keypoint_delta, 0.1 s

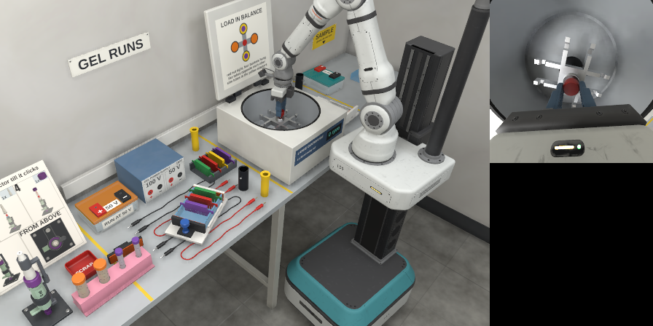R 145 946 1487, 0 100 0, 43 0 90, 30. Base. Camera 1117, 0 63 78, 100 0 0

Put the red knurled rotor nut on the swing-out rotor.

R500500500494500486506500514
